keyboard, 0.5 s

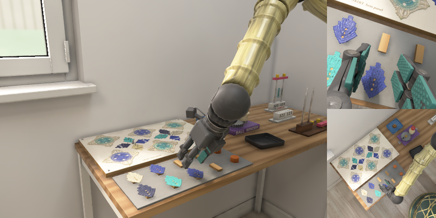R 84 328 662, -31 83 47, 84 0 55, 47. Base. Camera 390, 0 27 96, 100 0 0

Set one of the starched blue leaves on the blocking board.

> a1 f16 e1 l1
